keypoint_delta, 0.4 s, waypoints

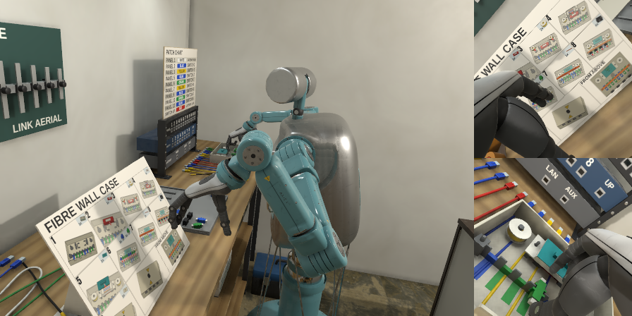R 27 522 1791, -2 100 1, -98 -2 18, 31, tips 15 15 124, 15 78 126, 6 44 73. L -49 375 665, 0 100 0, 98 0 -22, 96, tips 15 12 123, 21 -106 124, 4 -106 125. Base. Camera 574, 2 30 95, 100 -8 0

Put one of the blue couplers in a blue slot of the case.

R478457435505499498496500499t500499500i500500500m500499501 L500500500
